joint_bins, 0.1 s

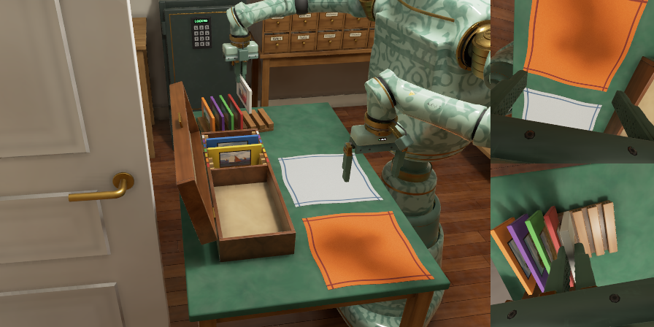R joints 61 69 -59 99 115 -110 -23, 444 -411 985, 0 3 -100, -100 8 0, 8. L joints 79 65 -77 127 121 -113 -3, 368 274 1018, -1 -1 -100, 98 -18 -1, 110. Torso joints 376. Base. Camera 965 1039 1657, -29 -78 -55, -94 35 0

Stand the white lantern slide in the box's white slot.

133 124 125 129 131 125 153 0 128 128 128 128 128 128 128 255 128 128 128 128
